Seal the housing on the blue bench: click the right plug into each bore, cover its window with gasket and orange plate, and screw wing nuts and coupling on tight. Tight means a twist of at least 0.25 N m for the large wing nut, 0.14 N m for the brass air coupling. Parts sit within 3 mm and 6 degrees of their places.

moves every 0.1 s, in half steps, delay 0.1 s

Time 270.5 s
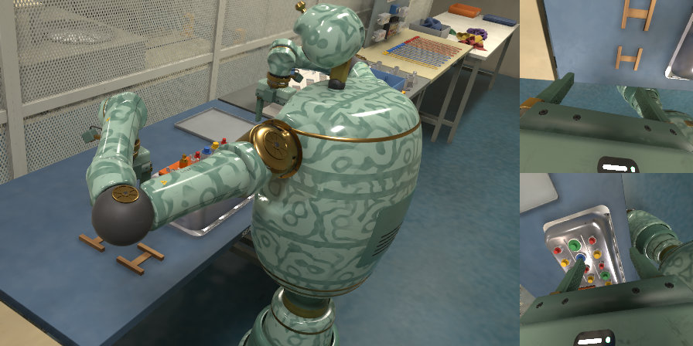C528 R530650607499600500582501443080e592609642 L446656484500600500564500576110e462612414

hold
hold
hold
hold
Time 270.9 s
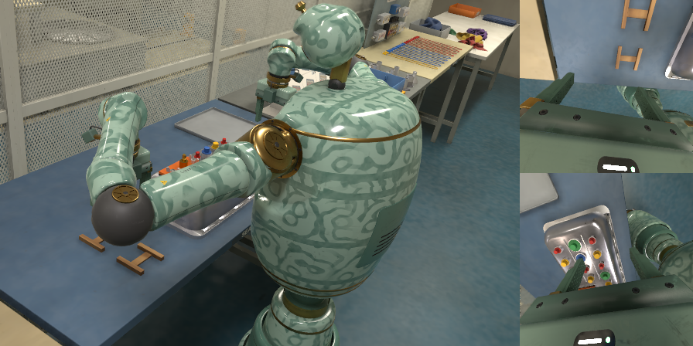C528 R530650607499600500582501443080e592609642 L446656484500600500564500576110e462612414

hold
hold
hold
hold
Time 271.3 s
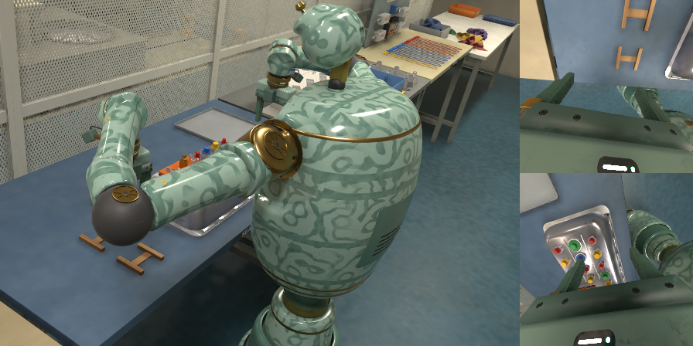C528 R530650607499600500582501443080e592609642 L446656484500600500564500576110e462612414

done
